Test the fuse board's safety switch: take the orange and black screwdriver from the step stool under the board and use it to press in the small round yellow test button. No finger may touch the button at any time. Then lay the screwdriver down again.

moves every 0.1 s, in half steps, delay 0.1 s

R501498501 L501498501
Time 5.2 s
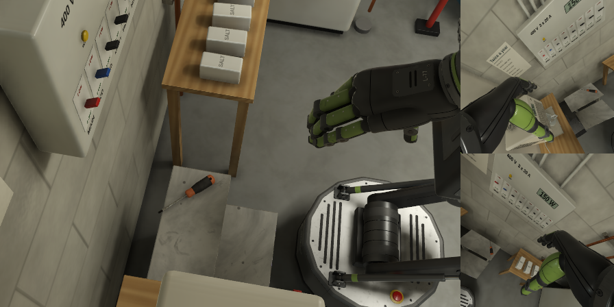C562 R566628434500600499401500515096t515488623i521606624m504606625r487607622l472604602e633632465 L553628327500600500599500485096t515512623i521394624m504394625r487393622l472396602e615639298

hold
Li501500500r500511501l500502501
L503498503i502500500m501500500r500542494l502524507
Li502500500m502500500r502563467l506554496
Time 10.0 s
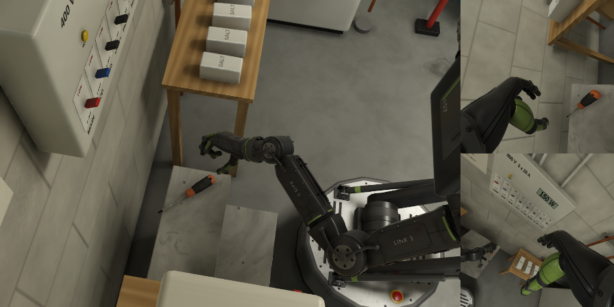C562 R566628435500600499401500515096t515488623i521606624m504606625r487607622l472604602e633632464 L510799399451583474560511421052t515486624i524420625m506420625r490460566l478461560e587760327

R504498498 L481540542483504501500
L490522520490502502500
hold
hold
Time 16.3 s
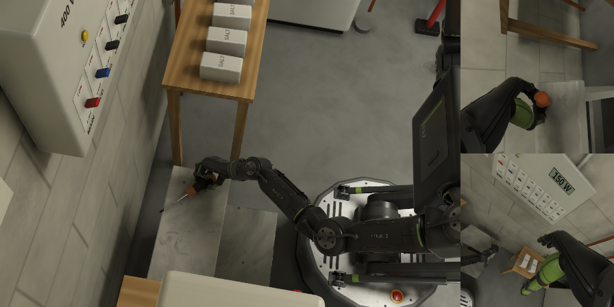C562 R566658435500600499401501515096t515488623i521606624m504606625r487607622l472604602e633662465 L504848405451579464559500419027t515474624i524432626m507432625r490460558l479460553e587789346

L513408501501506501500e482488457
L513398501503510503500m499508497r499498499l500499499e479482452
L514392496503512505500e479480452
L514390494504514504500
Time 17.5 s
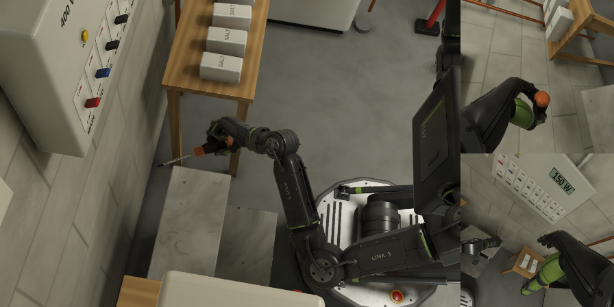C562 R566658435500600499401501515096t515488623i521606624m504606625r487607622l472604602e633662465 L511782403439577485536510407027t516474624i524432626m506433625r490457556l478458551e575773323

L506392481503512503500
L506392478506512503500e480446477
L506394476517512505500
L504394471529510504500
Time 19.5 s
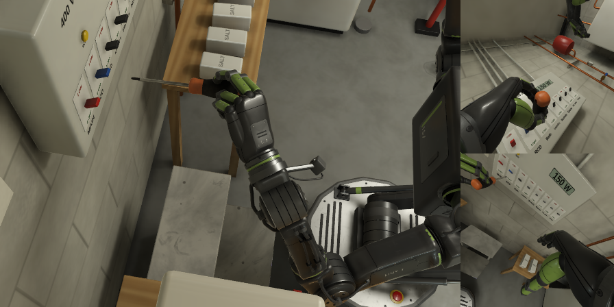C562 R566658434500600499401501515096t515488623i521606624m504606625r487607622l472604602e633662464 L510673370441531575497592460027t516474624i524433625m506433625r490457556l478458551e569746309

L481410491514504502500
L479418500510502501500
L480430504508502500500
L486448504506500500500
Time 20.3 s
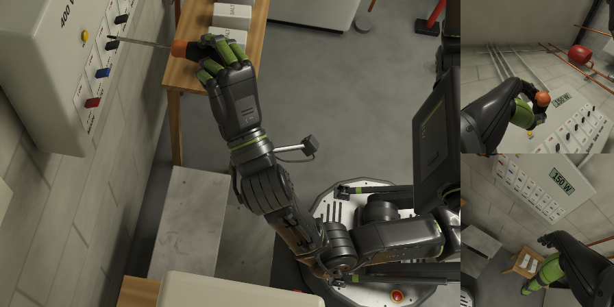C562 R566658434500600499401500515096t515488623i521606624m504606625r487607622l472604602e633662464 L504650369445521581496596472027t516474624i524433626m506433625r490457556l478458551e565726318

hold
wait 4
L503496503
hold
hold
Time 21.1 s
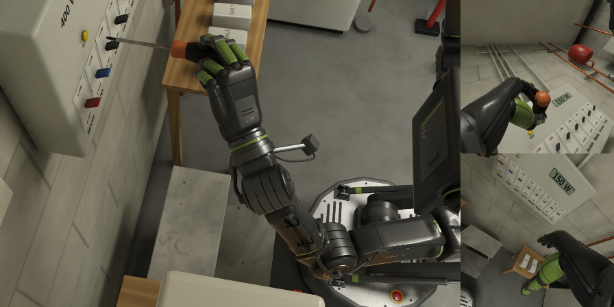C562 R566658434500600499401501515096t515488623i521606624m504606625r487607622l472604602e633662464 L504650369444521580496596472027t516474624i524433626m506433625r490457556l478458551e565726318

hold
L494498500
L485500502
L480502504
L478500504
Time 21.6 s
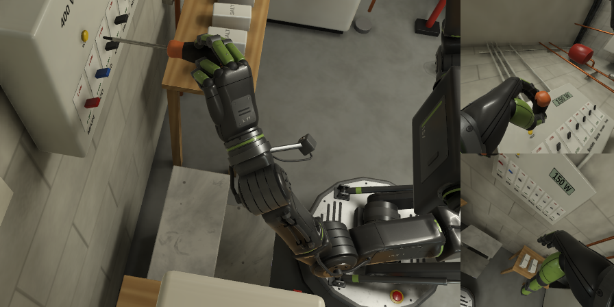C562 R566658434500600499401500515096t515488623i521606624m504606625r487607622l472604602e633662464 L502650369444521580496596472027t516474624i524433626m506433625r490457556l478458551e565726319

L478498504t499484496
L478498504
L478498504
L480496504
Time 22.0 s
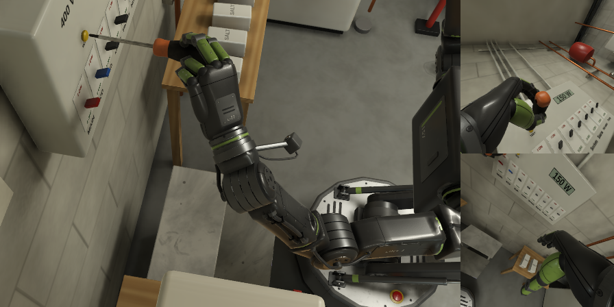C562 R566658434500600499401501515096t515488623i521606624m504606625r487607622l472604602e633662464 L497651370444521580496596472027t515474624i524433625m506433625r490457556l478458551e565722322

L478500504
L473504506
hold
hold
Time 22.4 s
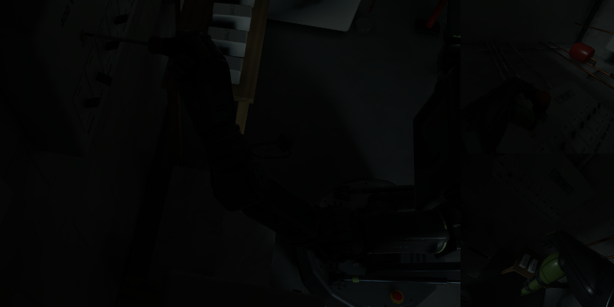C562 R567657434500600499401500515096t515488623i521606624m504606625r487607622l472604602e633662464 L495649370445520581495596472026t518474624i524433625m506434625r490457556l478458551e566718324

Lt495484496i498509497
hold
L483512504
L506512500
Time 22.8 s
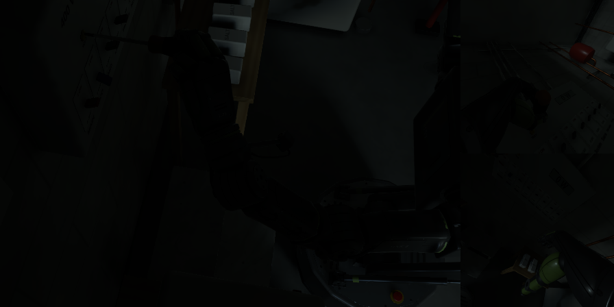C562 R567657434500600499401500515096t515488623i521606624m504606625r487607622l472604602e633662464 L495649370445520581495596472026t518474624i524432625m506434624r490457556l478458551e566718324

L534516495t494484496m500506498
L555532493497498500500
L568550494493498502500
L564572498490498502500t501484496m500508497
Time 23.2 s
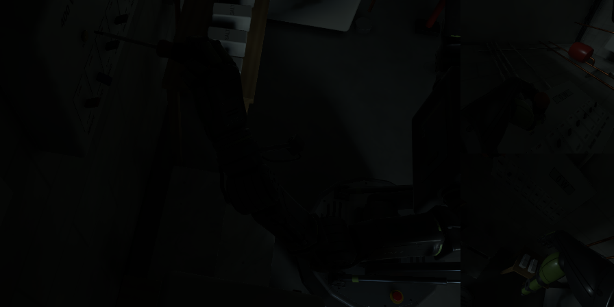C562 R566658435501600499401501515096t515488623i521606624m504606625r487607622l472604602e633662464 L500653369444522580496596471027t513475624i523433625m506433625r490457556l478458551e565727319

L553586504487498502500e516584455
L536586514482496500500e518562459
L522578523474494499500
L516582533469492496500t502484496
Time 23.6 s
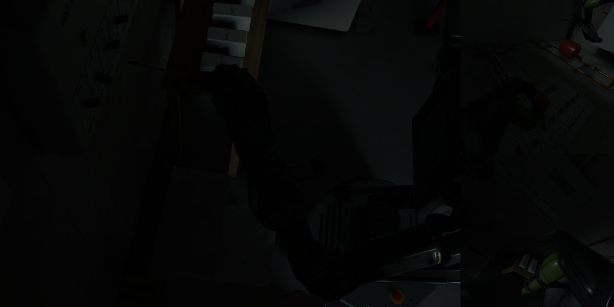C562 R567657434500600499401500515096t515488623i521606624m504606625r487607622l472604602e633662465 L511671370441529575497592462027t513475624i523433625m506433625r490457556l478458551e568744310

L513592539466490496500
L514596542466488496500
L514596542466488496500
L514596542466488496500
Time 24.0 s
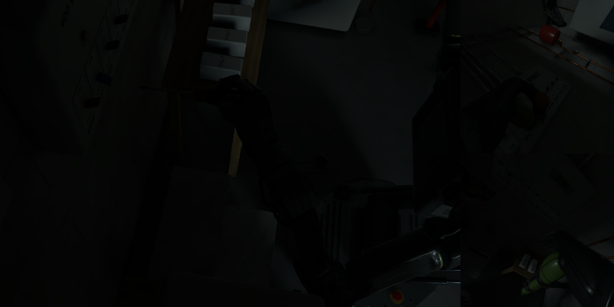C562 R566658434500600499401501515096t515488623i521606624m504606625r487607622l472604602e633662465 L513691377437547561503581441027t513475624i523433625m506433625r490457556l478458551e571750305

L514596542467490495500
L514596542467490495500t503483496
L511598542466488496500
L511598542466488496500
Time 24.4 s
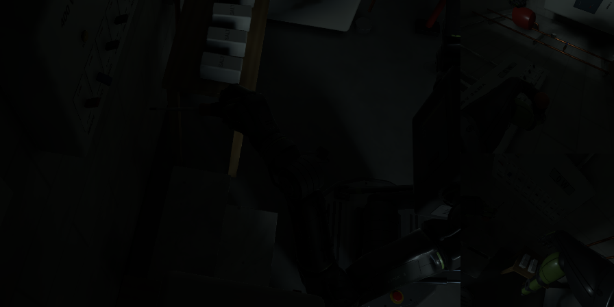C562 R566658434500600499401501515096t515488623i521606624m504606625r487607622l472604602e633662465 L515713385434563542512563423027t514475624i523433625m506433625r490457556l478458551e572754304

L511598542466488496500
L511596539466488496500
L509600538464488495500
L506600535464488495500
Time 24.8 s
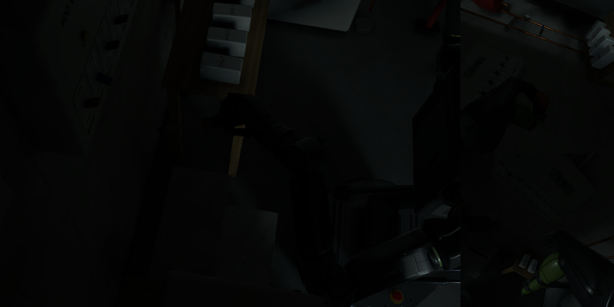C562 R566658435500600499401501515096t515488623i521606624m504606625r487607622l472604602e633662465 L516736393434573518522541411027t515475624i523433625m506433625r490457556l478458551e572757308

L503598532466488496500
L500600530471488496500
L497600527479490497500
L497604524487490496500
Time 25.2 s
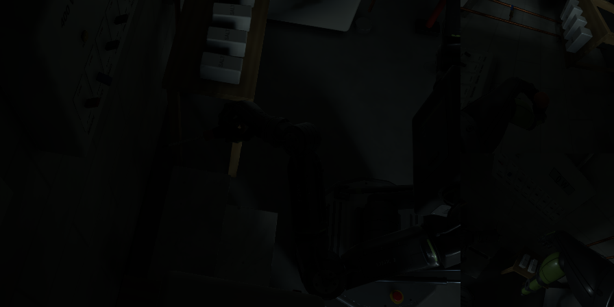C562 R566658435500600499401501515096t515488623i521606624m504606625r487607622l472604602e633662465 L517758399436577493531517407027t515475624i523433625m506433625r490457556l478458551e570761316

L495606520493488496500
L492604517497488497500
L491602513497490497500
L488604511497490497500
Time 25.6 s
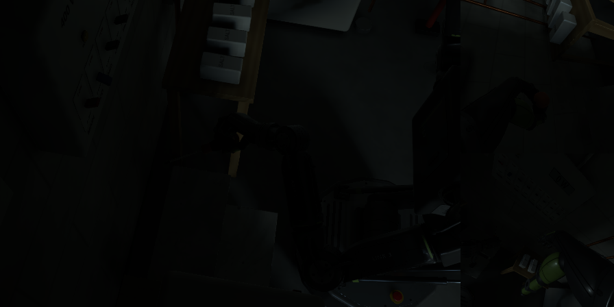C562 R566658435500600499401500515096t515488623i521606624m504606625r487607622l472604602e633662465 L515781403440578482540509409027t515475624i523433625m506433625r490457556l478458551e574770321

L486606509497488497500
L485604508497488497500e518532522
L483604507497490497500
L482604505497490497500
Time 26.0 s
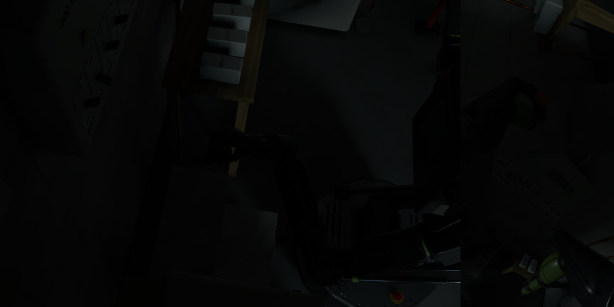C562 R566658435500600499401500515096t515488623i521606624m504606625r487607622l472604602e633662465 L512805405444579475548506412027t515475624i523433625m506433625r490457556l478458551e578779326

L483604507497488497500
L483602507496488499500
L483600507494488497500
L485590502497492497500
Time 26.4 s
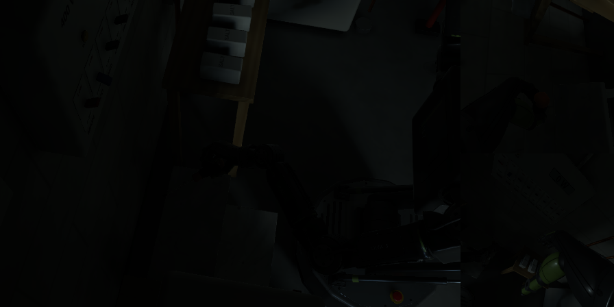C562 R566658435500600499401500515096t515488623i521606624m504606625r487607622l472604602e633662464 L508828405448579467555502417027t515475624i523433625m506433625r490457556l478458551e583785335

L487578499
L490564493
L493554493
L494540495t501483496i499507499
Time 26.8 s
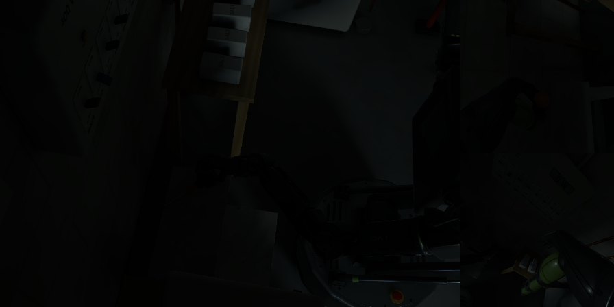C562 R566658435500600499401500515096t515488623i521606624m504606625r487607622l472604602e633662464 L505845405450579464558500419027t515475624i523433625m506433625r490457556l478458551e586788343

L494528497
L497512497
hold
L501498499
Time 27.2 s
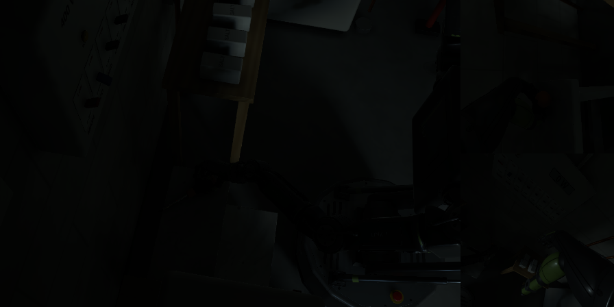C562 R566658435500600499401500515096t515488623i521606624m504606625r487607622l472604602e633662464 L504853404450579464558500419027t515474624i523433626m506433625r490457556l478458551e587788347

hold
hold
hold
L500498497
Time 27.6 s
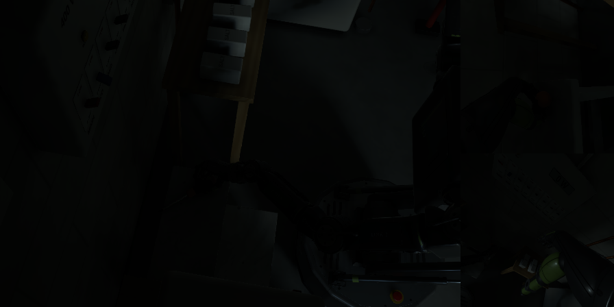C562 R566658435500600499401501515096t515488623i521606624m504606625r487607622l472604602e633662465 L504853404450579464558500419027t515474624i523433626m506433625r490457556l478458551e587788347

hold
hold
L499498499
hold
hold
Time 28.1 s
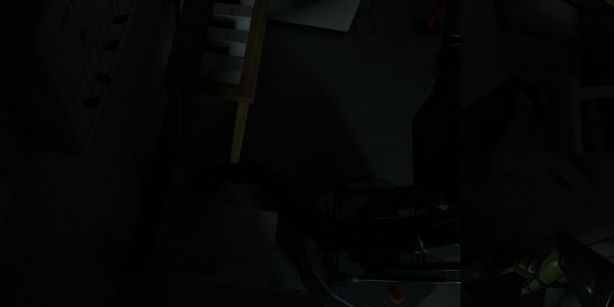C562 R566658435500600499401501515096t515488623i521606624m504606625r487607622l472604602e633662465 L503853404450579464558500419027t515474624i523433626m506433625r490457556l478458551e587788347

Lt500492498i500504499m500504499
Lt501500500i500500501m500501500
Lt500502500i500498500m500498500
Lt500503500i500495500m500496500
Lt500507500i500491499m500491500r500501502l500501501
Li500491499r501503503l500501503
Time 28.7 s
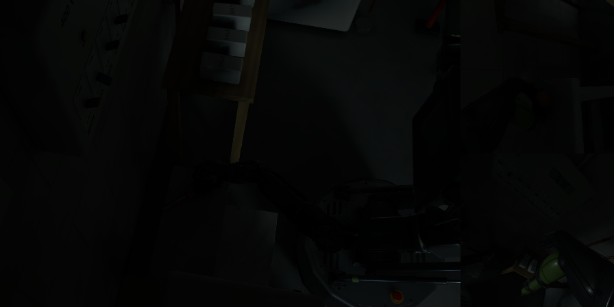C562 R566658435500600499401501515096t515488623i521606624m504606625r487607622l472604602e633662464 L503853404450579464558500419031t515477625i523431626m506432625r490457556l478458551e587788347

Lt500504500i500492500r500502506
Li500498500r500501504l501501506
L503488500t500510500i500491500m500490500
L504472501t500514500i500488500m500486500r500500502l500500503
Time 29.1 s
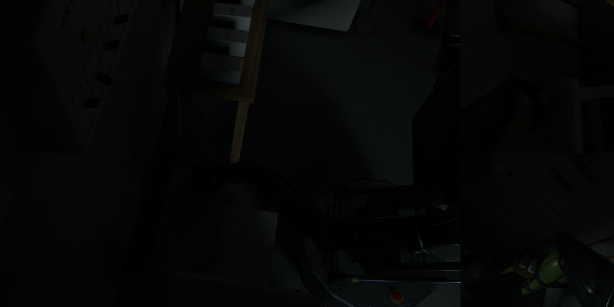C562 R566658435500600499401501515096t515488623i521606624m504606625r487607622l472604602e633662464 L503853404450579464558500419046t515483625i523421625m506424625r490460561l478460555e587788347

L506454503r500500502l500500502e489492477
L509438505r500500502e484490473
L516430509i500499500r500500502e487492475
L523424513r500500502l501501501e490492481
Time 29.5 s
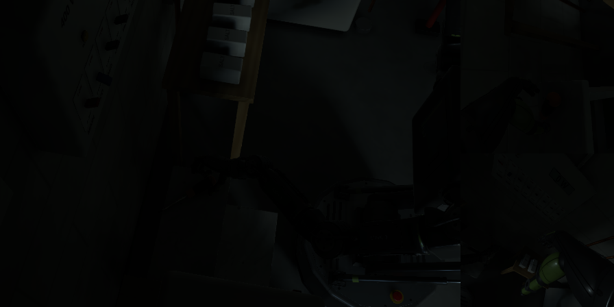C562 R566658435500600499401500515096t515488623i521606624m504606625r487607622l472604602e633662465 L504845405450579465558500419072t515496625i523410625m506410625r490460564l478460559e585787342

L526428516r500500502e491490489
L522442514
L516462512
L509480505
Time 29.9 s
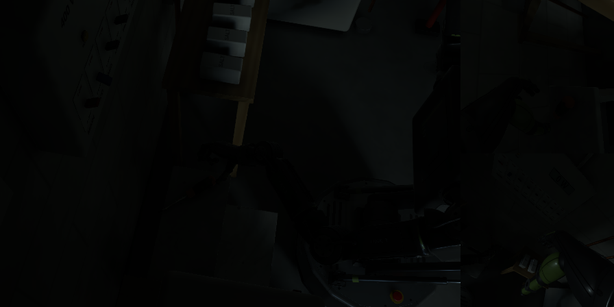C562 R566658435500600499401500515096t515488623i521606624m504606625r487607622l472604602e633662465 L509831408450579465558500418073t515497625i523409625m506410625r490460566l479461560e583785339

hold
hold
hold
hold
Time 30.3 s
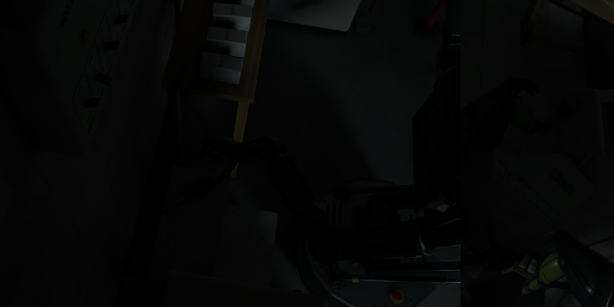C562 R566658435500600499401501515096t515488623i521606624m504606625r487607622l472604602e633662465 L510828409450579464558500419073t515497625i523409625m506410625r490460566l479461560e583785339

hold
hold
hold
hold
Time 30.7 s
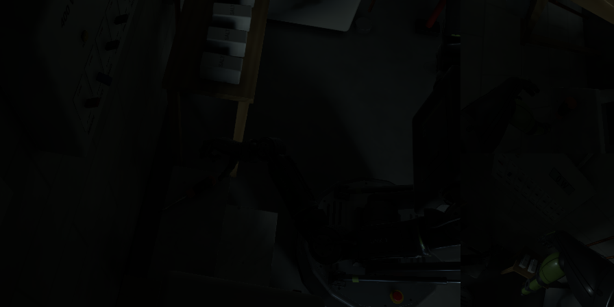C562 R566658435500600499401501515096t515488623i521606624m504606625r487607622l472604602e633662465 L510828409450579464558500419073t515497625i523409625m506410625r490460566l479461560e583785339

hold
hold
hold
hold
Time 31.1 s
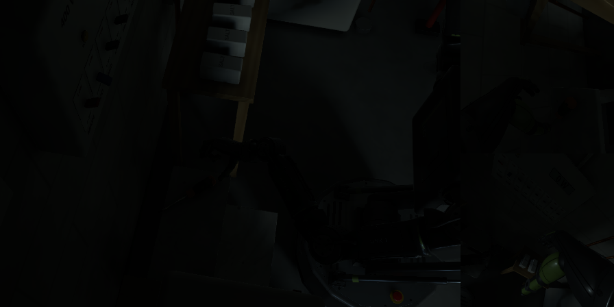C562 R566658435500600499401501515096t515488623i521606624m504606625r487607622l472604602e633662465 L510828409450579464558500419073t515497625i523409625m506410625r490460566l479461560e583785339

done
